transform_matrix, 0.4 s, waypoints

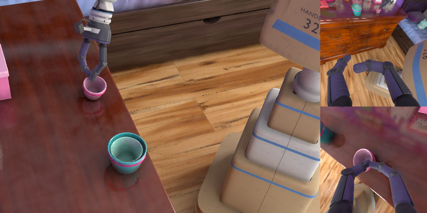R 472 -600 55, 59 9 -81, -24 -93 -27, 0, tips 0 -15 148, 0 -3 138. L 323 92 231, 19 -77 -61, -89 -39 22, 20, tips 0 -28 105, 0 -65 147. Camera 1360 -111 1023, -66 -20 -73, -39 92 10
right matrix: 0.774 -0.239 0.587 0.472 -0.353 -0.932 0.086 -0.600 0.526 -0.273 -0.805 0.055; gripper: 0.000; thumb: 0.000 -0.015 0.148; index: 0.000 -0.003 0.138
left matrix: 0.409 -0.893 0.186 0.323 -0.499 -0.390 -0.774 0.092 0.764 0.224 -0.605 0.231; gripper: 0.020; thumb: 0.000 -0.028 0.105; index: 0.000 -0.065 0.147

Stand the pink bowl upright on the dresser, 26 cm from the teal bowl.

right matrix: 0.753 -0.226 0.618 0.470 -0.403 -0.901 0.161 -0.604 0.520 -0.371 -0.770 0.048; thumb: 0.000 -0.004 0.144; index: 0.000 -0.010 0.133
left matrix: 0.409 -0.893 0.187 0.323 -0.498 -0.390 -0.775 0.092 0.765 0.224 -0.604 0.231; thumb: 0.000 -0.028 0.104
